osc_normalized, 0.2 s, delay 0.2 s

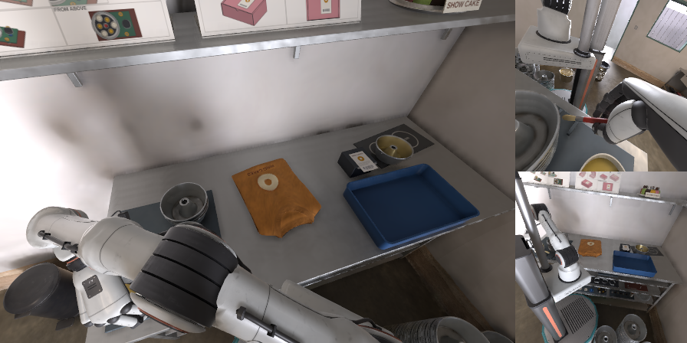R -31 507 974, 14 -22 -97, -62 -78 9, 7, tips 21 51 176, 33 80 178, 9 79 179, -14 59 81, -31 59 73. Base. Head 26 50. Camera 8 194 1645, 58 28 -77, 44 -90 0

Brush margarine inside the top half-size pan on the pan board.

[-0.013, 0.247, 0.165, 0.266, 0.117, -0.036, 0.99, 0.000, 0.000, 0.000, 0.000, 0.000, 0.000, 0.000, 0.000, 0.000, 0.000, 0.000, 0.000, 0.000, 0.000, 0.000, 0.000, 0.000, 0.000, 0.000, 0.000]
